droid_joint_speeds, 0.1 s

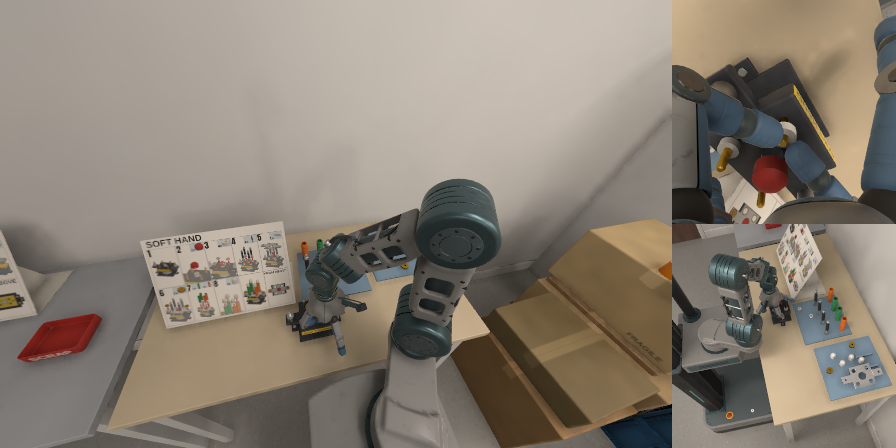R joints 25 -84 -3 145 2 36 -51, 339 123 78, 3 1 -100, -31 95 0, 10, tips 0 -14 127, 99 0 156, 0 15 127, -109 0 150. Torso joints 588. Base. Camera 22 148 747, 74 -13 -67, -17 -99 0

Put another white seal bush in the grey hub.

[0.71, -0.73, 0.54, -0.44, 0.00, -0.11, 0.02, 1.00, 0.000, 0.000, 0.000, 0.000, 0.000, 0.000, 0.000, 0.000, 0.000, 0.000, 0.000, 0.000, -0.006, 0.000, 0.000, 0.00]
